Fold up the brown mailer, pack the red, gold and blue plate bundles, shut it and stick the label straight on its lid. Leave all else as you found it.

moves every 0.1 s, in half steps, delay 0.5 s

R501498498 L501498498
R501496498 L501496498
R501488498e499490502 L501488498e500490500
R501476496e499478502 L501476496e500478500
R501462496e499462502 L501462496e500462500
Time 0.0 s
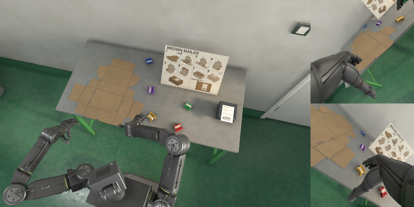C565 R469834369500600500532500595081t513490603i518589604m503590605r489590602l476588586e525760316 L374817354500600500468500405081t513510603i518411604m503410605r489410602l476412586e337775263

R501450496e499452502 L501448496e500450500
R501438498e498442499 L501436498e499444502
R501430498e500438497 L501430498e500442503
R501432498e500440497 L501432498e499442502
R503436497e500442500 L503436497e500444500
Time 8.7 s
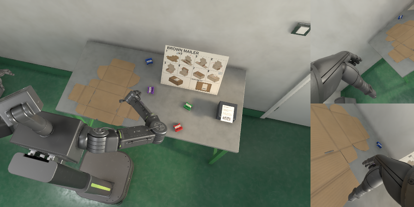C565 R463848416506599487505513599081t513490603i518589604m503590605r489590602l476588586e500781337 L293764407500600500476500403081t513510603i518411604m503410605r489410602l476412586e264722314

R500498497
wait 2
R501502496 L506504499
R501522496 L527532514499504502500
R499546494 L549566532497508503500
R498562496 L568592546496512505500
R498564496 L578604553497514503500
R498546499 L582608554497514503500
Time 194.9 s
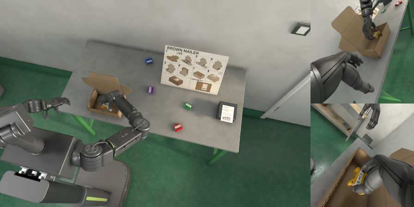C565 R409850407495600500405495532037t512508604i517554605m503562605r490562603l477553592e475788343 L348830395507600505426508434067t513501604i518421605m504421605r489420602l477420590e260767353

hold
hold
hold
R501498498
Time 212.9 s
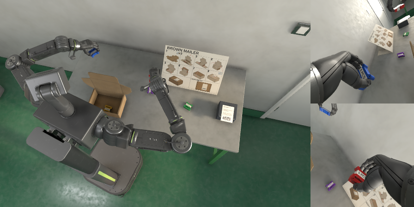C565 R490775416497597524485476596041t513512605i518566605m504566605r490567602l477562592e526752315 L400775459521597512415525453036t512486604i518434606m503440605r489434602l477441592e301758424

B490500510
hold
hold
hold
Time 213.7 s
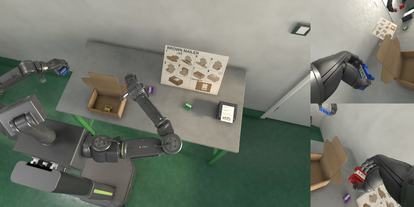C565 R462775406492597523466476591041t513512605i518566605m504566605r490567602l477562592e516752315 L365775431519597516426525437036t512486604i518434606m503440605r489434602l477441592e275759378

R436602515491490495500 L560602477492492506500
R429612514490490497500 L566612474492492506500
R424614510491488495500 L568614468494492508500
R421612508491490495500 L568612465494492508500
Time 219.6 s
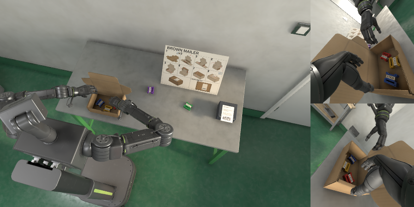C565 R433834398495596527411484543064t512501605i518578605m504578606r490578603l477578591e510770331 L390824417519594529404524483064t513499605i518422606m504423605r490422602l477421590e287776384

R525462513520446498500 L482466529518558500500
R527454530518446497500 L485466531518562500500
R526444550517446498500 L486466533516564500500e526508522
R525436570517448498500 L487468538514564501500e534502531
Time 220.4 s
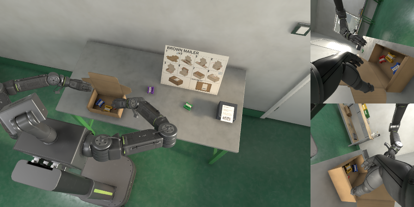C565 R442825398481590539402486484064t512501605i518578605m504578606r490578603l477578591e512763330 L383814424539587532415520549064t513499605i518422606m504423605r490422602l477421590e286763389

R511456553506476499500 L496484530
hold
hold
L500498497
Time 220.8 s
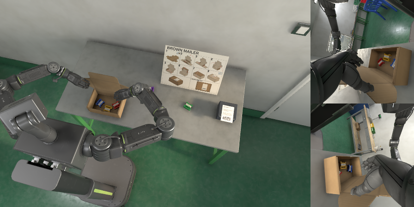C565 R445816409472587539409488460064t512501605i518578605m504578606r490578603l477578591e509763339 L382810430546585524434515573064t513499605i518422606m504423605r490422602l477421590e291763393

hold
hold
hold
hold
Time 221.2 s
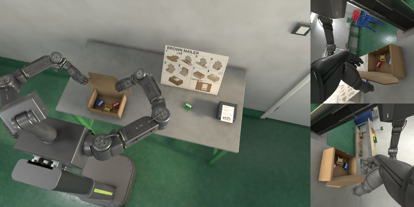C565 R447808420465586537417490446064t512501605i518578605m504578606r490578603l477578591e504761349 L381808436548586517451510587064t513499605i518422606m504423605r490422602l477421590e298763399

R500500497
hold
hold
hold
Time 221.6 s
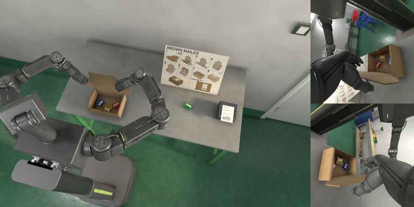C565 R447808420465586537417490445064t512501605i518578605m504578606r490578603l477578591e503761349 L381808436548586517452510587064t513499605i518422606m504423605r490422602l477421590e299763399

R502524504t500504500i500495500m500495500r500495500l500495501 L502522504t500495500i500504500m500505500r500505500l500508502
R504544508t500509500r500491500 L504544508t500490500i500509500r500509500
R504556511501504498500t500509500m500495500r500496500l500495501 L505556509500498500500m500505500r500504500
R502554507501506498500t500503500i500495500m500495500r500496500l500498499 L505552507501494498500t500497500i500503500m500505500r500504500
R499536502501512498500t500503500i500495500m500495500r500497500 L503536500502488501500m500501500r500503500
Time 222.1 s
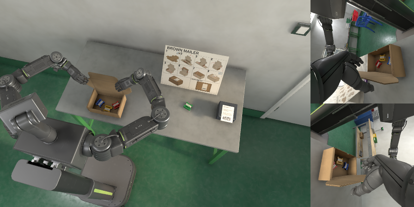C565 R447808420465586537417490445064t512501605i518578605m504578606r490578603l477578591e503761349 L381808436548586517451510587064t513499605i518422606m504423605r490422602l477421590e299763399

R495520493500518500500t501509499i500494500m500497499 L504520493502482501500t500488498i500506499m500504499
R491508485500530500500t500500499i500499500m500498500l500502499e517496473 L501508483502470501500t500499500i500502500m500502500e470494486
R488504480500540500500t500507499i500495499m500497499l499500500 L502504476500460500500t500490499i500505499m500504499r500504500l500504500
R486504476500546500500t500497500i500501500m500499500 L503502471501454498500t500505500i500498500m500501500r500500499l501500500
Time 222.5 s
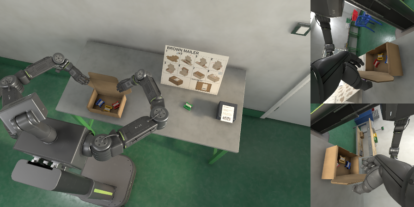C565 R448814422466586538416490446052t513509605i518573605m504573606r490572603l477570593e502764350 L382814438548586517451510587049t513491605i518430606m504428605r490428603l476429592e301765399

R482502475500548500500l500499500 L503504468501452498500
R479504475500550500500t500496500 L505504468501450498500t500506500r500498500l500498500
R478504477502550501500 L508504468500450500500t501504500
R474504478502550501500m500501500 L513504469500450500500
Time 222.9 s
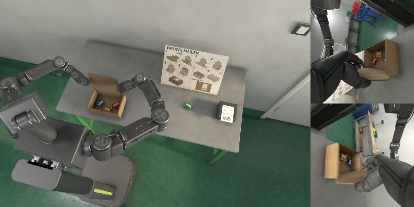C565 R447818421471586541411491456043t513513604i518568605m504569605r490569603l477571591e503766348 L382818437545586523441509581041t513486604i518433605m504431605r490431603l476429592e299767398

R472504480502548501500t502500501e512470489 L514502470500452497500t503500501
R477502487500534503500t503501501l498500501 L513500477500466497500
R485498493500520503500t503503501 Lt504497501l498501500
R491498495t503509500i500497500m500499500r500496500l498496500 Lt502491500i500504500m500501500r500505500l499504500
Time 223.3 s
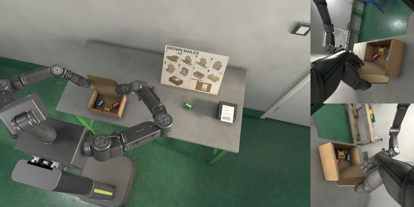C565 R445819418483587547402492481046t511510604i518568605m504568605r490569603l478571591e507764341 L383819433537586535422508562046t511491604i518432605m504432605r490431602l478429592e292765393

Rt502521498i499490499m500495500r500495500l499494500 Lt502478497i500510499m500505499r500506500l499506500
Rt503533492i499484497m500492498 L501500496t503466492i499517497m500508498
Rt503529492
Rt502518495i500491498m500493499r500498500l499498500 Lt502483496m500507500r500502500l499503500
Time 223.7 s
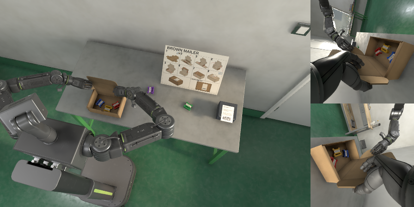C565 R442819415495586551401491505050t511506605i518568605m504568605r490569603l478570592e510759338 L384819429528586543410509542050t512494605i518432605m504432605r490431602l478429592e288762391

Rt500504500i500497501m500494501r500492500l499493500 Lt500496500i500502501m500506501r500507500l500508500
Rt499498502i500500501r500490500l500491500 Lt499502502r500510500l500510500
R498500496t500502500i500499500m500497500 L501498496t499498500i500501501m500503500r500508500
R495500493t500505498l500496500 L501500493t500496498i500502499e500492503
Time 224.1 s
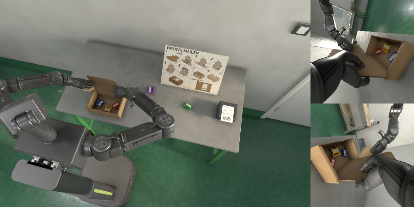C565 R442819415495586551401491507016t513529601i517554603m504562604r490564603l478565592e510759338 L384819429528586543409509541015t514471601i517447603m504439603r490437602l477435592e288762391

R495502491500502500500t501509497i500495499m500495499r500495499l499495500 L502500488500498500500t501491497i500506499m500505499r500505500l500505500
R492500488500504500500 L503500487500496500500t501491497
R490500487500508500500t501508498l500498500 L503500484500492500500l500503500
R487500487500510500500t501508498i500497500m500498500l500497499 L504500483500490500500t500493498m500502500r500503499
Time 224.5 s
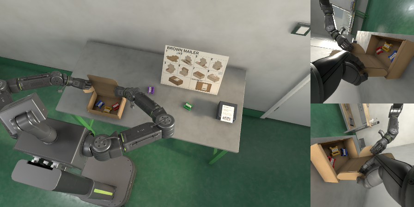C565 R441819415495586551401491507012t513530602i517552604m504556604r490556603l477558592e510759338 L384819429528586543409509541011t514470602i517448604m504444604r490444602l477443592e288762391

R486500489500510500500t501508497m500498500 L505500481500490500500t501492497r500504499l500503499
R486500489500508500500t501508497i500497500m500497500 L508500484500490500500t500495499r500503499
R483502489500508500500t501509497r500498499 L510502482500490500500t500496499m500501500
R482502490501512498500i500497499m500498500l501500500 L511502483500488500500
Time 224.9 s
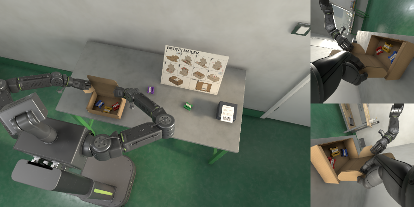C565 R441820414496586551401491508005t513532602i517547603m504552603r490552602l476555592e510759338 L385820428527586543409509540004t514468602i517454603m504449603r490449603l477447592e288761391

R481502492498512496500t501509497i500496499m500498500 L513502485500488503500t500494498i500502500m500502500r500502499
R481502495498512493500t501509497i500495499m500498500 L513502487502488507500t501492497
R484500497498512493500 L513500490504488508500t501490497i500503499m500502500
R486500499499512492500t501510497i500494498m500498500 L512500492504488508500
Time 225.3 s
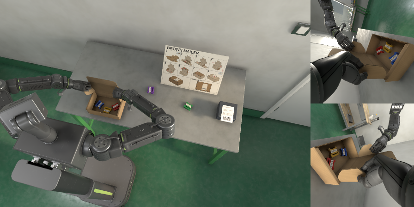C565 R439820412499586551401491513001t513534602i517546603m504549604r490551602l477552591e510759338 L386820425524586545406509534002t514467602i517454603m504450603r489451602l477449591e287761391

R490500500499512492500 L509500495502488507500t501490497i500505499m500502500
R493500499499512492500t501511496i500493497m500498499 L505498497502490507500i500506498m500502500
Rm500498499 L503500497501492506500i500507498m500502500
R500502497t501512495 L500500497503494503500t500489496i500508497m500502500
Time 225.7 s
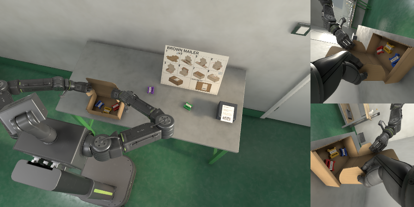C565 R436820411505587550402494520000t513535602i517546604m504547604r490550601l477553591e509761338 L387820423519586546404506528001t514466602i517454604m504452603r489453601l477450591e288763391

R497510487512502495500 L497508487514496499500m500502500
R493518476528502492500m500499500 L496518476529498496500t501488495
R488526467541502487500i499493497 L495526465540500492500m500502499
R487530466547502487500 L494530464547500490500
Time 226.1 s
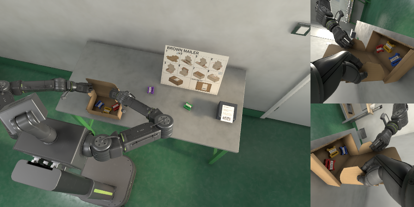C565 R435820411511587549403498525000t514534603i517546604m504546604r490550601l477553591e508763339 L388820423514587548403503523000t514466602i517454604m504454604r489453601l477450591e290765392

R490534468548500485500 L494534466549500488500
R490536471550500487500e485572439 L494536469549500488500i499508497
R492536472550500487500 L494536472549500488500
R492536472550500487500 L494536472551500488500e489568429
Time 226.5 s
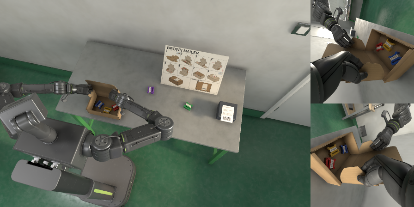C565 R435822409515580558404499527000t514535603i517546604m504546604r490550601l478553591e508768336 L388822420513580558402501521000t514466603i518455604m504455604r489453601l477450591e288770389

R493536474550500487500 L494536472551500488500
R493538474550500487500 L493538474551500488500
R493538476550500487500 L495538475551500488500
R495540478550500487500 L493540476549500488500
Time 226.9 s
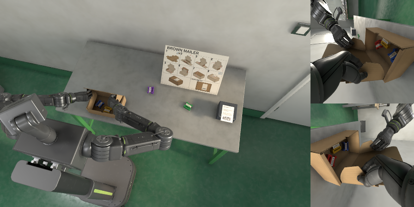C565 R433826405520561577404498527000t513535603i517546604m504546604r490550601l478553591e507780326 L387826416518561577402502521000t514466603i517455604m504455604r489453601l477450591e285781379

R497532482537500489500 L495532481538500492500
R497520487
hold
R498504496
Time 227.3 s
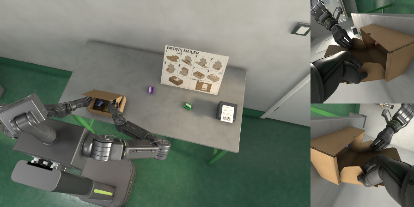C565 R433830402523540589404497527000t513535603i517546604m504546604r490550601l478553591e503788318 L386830413521540589402503522000t514466603i517455604m504455604r489453601l477450591e284789370

hold
hold
Rt499500499i500502500m500504500r500505501l499506500
Rt497490501i499503500l500507501
